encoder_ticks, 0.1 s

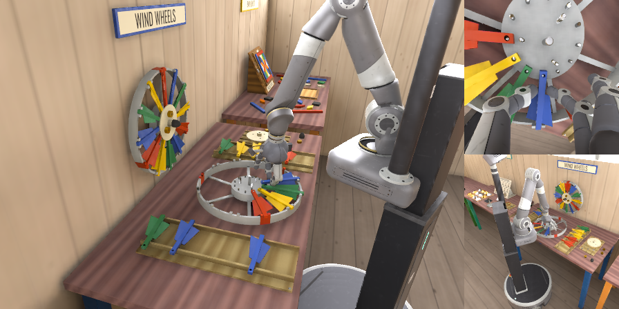R joints -26 22 10 140 -36 22 89, 360 179 865, 8 -7 -99, 86 -51 10, 16, tips 0 -20 175, 30 96 176, 0 20 177, -30 95 176. Torso joints 770. Base. Camera -291 1059 1520, 63 -63 -46, -70 -71 2
1751,2298,2160,3640,1642,2303,3056,16,0,-20,175,30,96,176,0,20,177,-30,95,176,770,0,0,2048

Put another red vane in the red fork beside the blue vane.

1753,2298,2162,3638,1643,2306,3054,17,0,-20,175,30,102,173,0,20,177,-30,101,173,770,0,0,2048
